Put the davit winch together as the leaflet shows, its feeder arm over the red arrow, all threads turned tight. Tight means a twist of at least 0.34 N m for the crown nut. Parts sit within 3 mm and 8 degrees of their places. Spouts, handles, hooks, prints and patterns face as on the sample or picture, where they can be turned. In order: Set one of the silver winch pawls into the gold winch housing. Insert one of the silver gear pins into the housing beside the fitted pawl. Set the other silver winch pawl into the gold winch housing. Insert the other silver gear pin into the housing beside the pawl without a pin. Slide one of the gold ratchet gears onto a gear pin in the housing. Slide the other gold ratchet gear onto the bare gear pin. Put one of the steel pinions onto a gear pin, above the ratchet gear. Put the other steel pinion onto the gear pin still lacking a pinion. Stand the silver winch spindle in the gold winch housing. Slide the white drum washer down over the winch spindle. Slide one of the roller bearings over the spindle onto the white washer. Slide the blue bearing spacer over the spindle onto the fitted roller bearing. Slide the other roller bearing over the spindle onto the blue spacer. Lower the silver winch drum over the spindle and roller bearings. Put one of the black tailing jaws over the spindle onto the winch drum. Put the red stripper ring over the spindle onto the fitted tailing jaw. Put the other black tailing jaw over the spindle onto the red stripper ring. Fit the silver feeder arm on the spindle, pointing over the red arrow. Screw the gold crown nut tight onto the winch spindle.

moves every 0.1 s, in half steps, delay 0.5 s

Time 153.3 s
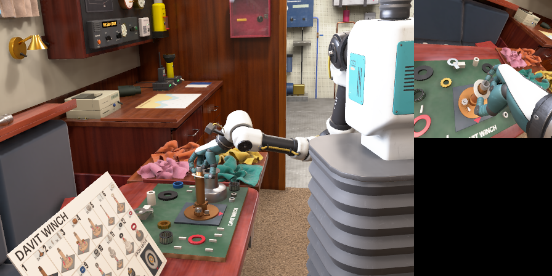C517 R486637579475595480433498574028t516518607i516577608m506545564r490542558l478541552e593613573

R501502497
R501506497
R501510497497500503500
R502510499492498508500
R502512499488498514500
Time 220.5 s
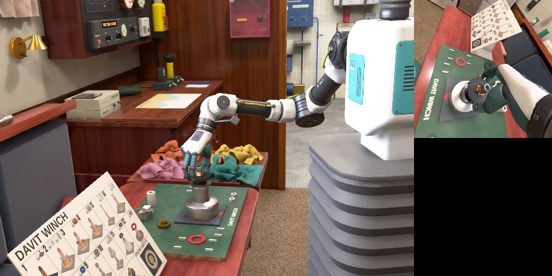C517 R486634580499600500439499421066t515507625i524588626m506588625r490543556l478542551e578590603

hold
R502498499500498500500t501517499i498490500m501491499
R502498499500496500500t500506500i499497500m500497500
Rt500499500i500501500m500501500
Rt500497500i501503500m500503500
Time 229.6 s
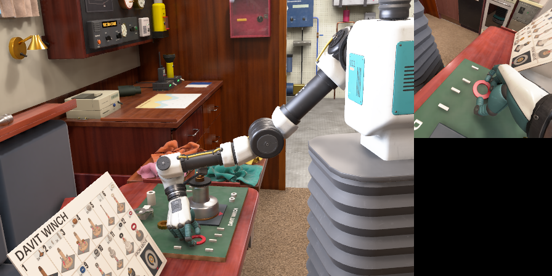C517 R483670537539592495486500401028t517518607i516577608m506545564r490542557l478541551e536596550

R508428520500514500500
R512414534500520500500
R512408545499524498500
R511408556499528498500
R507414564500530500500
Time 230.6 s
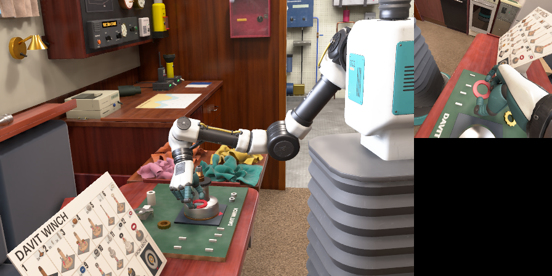C517 R486641550536592486464500407028t517518607i516577608m506545563r490543556l478541551e552603570

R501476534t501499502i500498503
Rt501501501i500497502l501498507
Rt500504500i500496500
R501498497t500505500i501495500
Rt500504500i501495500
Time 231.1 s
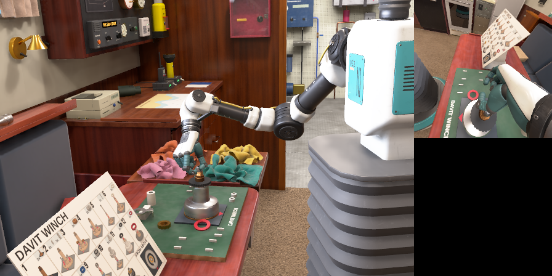C517 R486626571532592477442500418010t517529606i518564607m506543569r490541561l478540555e560593593

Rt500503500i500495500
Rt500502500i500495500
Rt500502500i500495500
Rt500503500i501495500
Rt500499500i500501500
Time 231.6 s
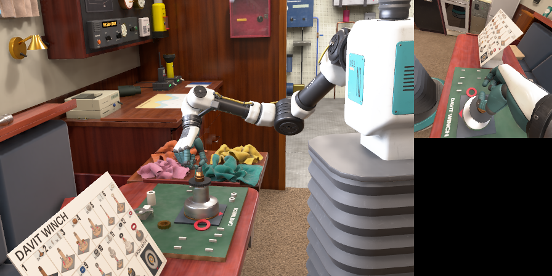C517 R486626571532592477442500418003t518533606i519558608m506543574r490540566l479539560e561592594

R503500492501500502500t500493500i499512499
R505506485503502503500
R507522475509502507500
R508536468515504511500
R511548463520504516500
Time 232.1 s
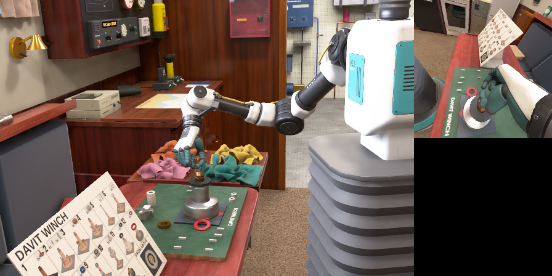C517 R486626571532592477442500418000t518536606i519552608m506543574r490540566l479539560e561592594

R512556462526506522500
R512558462530506524500
R512558462532506524500
R510558466532506524500
R508562468533506521500
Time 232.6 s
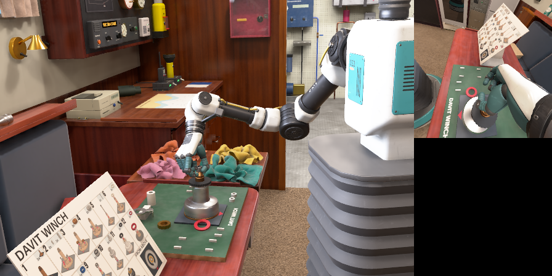C517 R487633566525596485440503420010t517529606i518565607m506543574r490540566l479539560e566598590

R508562473530506520500
R508562477526504515500
R506552484517502510500
R503536492509502505500
R501520497
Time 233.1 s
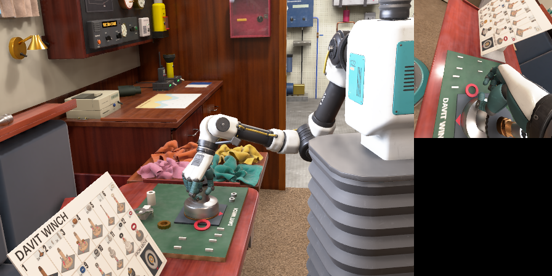C517 R489649558505599510435511425010t518529606i518565607m506543574r490540566l479539560e577612571

R500506500503500501500
hold
hold
hold
hold
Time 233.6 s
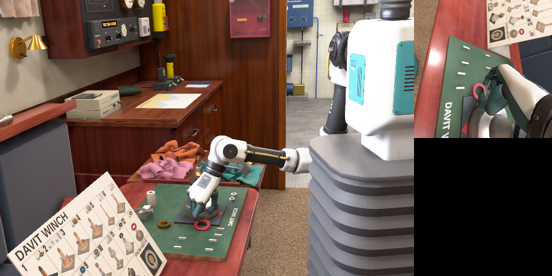C517 R489661555498597523432515428010t518529606i518565607m506543574r490540566l479539560e583616558

hold
R497498497
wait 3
Rt501500500i499502501
Rt518509503i498514508m499500510r500500502
Rt538526498i498541509m498517538r499503524l500498508
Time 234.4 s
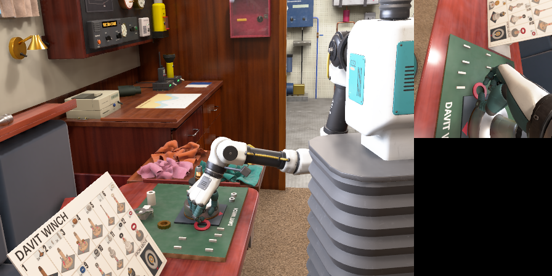C517 R489661555498597523432516428010t518529606i518565607m506543574r490540566l479539560e583617557

Rt545544486i505560500m497564550r496536552l495512534
Rt530555472i509560484m499599524r493589539l485549543
Rt502553467i509534484m500592489r494596510l480580518
Rt489535477i506512491l484570493
Rt492515488i503504496m500511492r499524485l494529489
Rt498498502i497489510m500486510r500505495l500507495
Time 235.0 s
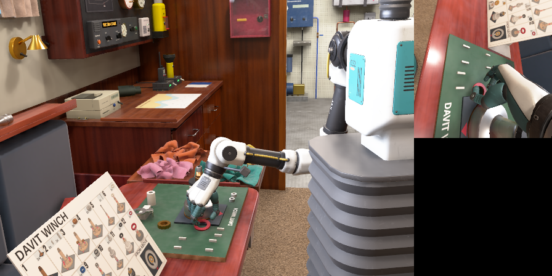C517 R489661555498597523432516428016t554551606i516604618m504560614r489543593l480538572e583617557

Rt498481511i491458525m499444521r501471515l502488508
Rt487467515i492425525m501407494r505420508l508456511
Rt474457507i495428513m502415461r507406470l516427488
Rt469461496i499449499m502451454r506434451l515438462
Rt476473493i501477496r503478457l514470461
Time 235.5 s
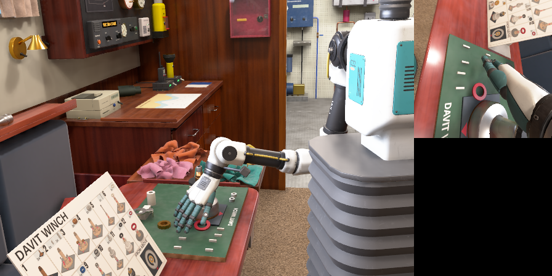C517 R489661555498597523432516428025t559602574i525638603m504645610r483640603l459615592e583617557

Rt489486495i500492498m501498493l505495477
Rt496496498i501495499m500499494r500500494l501500493
R498498501t498498499i500498499m500500495l500500496
R491498504i500498499
R486502508t498499499
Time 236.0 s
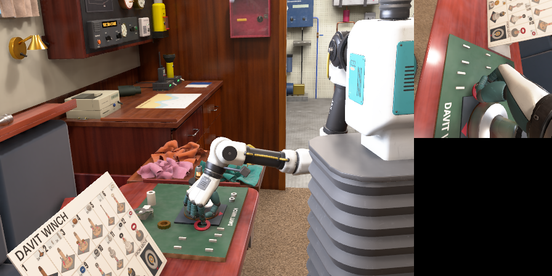C517 R489661555498597523432516428000t525548583i517552626m506544580r490540570l477539565e583617557

R483512507t499499499i500498500
R489520505
R494518500
R499512498i500501500
R500506494
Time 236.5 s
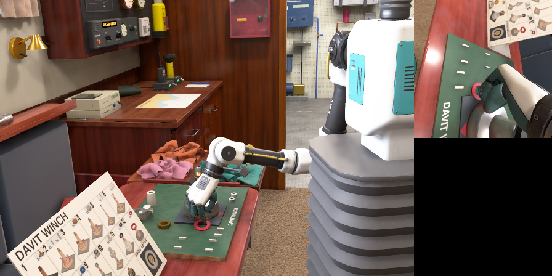C517 R487661556498597523432516428000t522545581i517548624m506543575r490540567l477539560e581616558

R497502488
R496498484
R496498484
R497498482
R496498480i499503501
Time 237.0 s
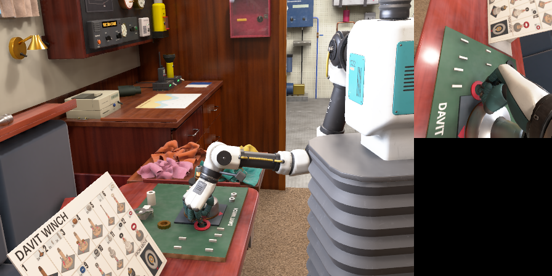C517 R486666557498597523432516428000t521544580i517548624m506543575r490540567l477539560e580616557

R494496476
R494496474
R492498475
R492498475i500502501
R494498476i500502501
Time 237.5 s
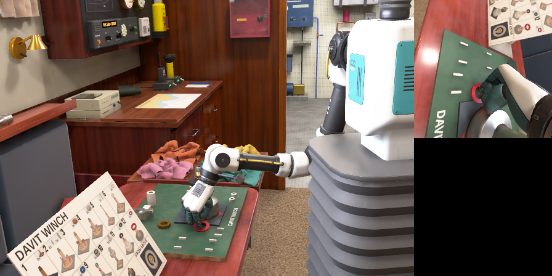C517 R485666553498597523432516428000t521544580i517548624m506543575r490540567l477539560e578617553

R494498474i500501500
R494498474i500497499
R494498474i500497499
R493498479i499500500
R495498483i500499500
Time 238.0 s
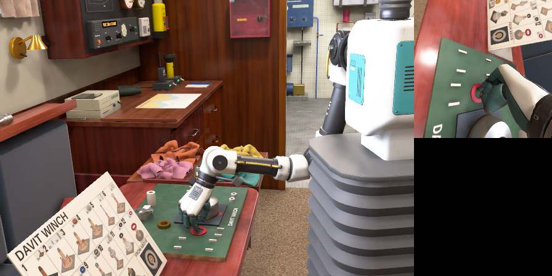C517 R483665547498597523432516428000t521544580i517550625m506543575r490540567l477539560e576617547

Ri500501500
Ri500499500
Ri500501500
hold
hold
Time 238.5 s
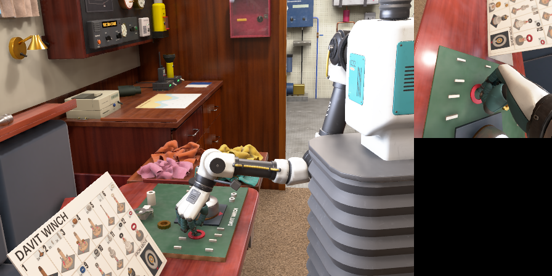C517 R481666542498597523432516428000t521544580i517547624m506543575r490540567l477539560e574617542

R502490499i500499500
R503482501i500501500
R501478502498500501500i500499500
R502480504497498499500i500501500
R502484504494494496500i500502501
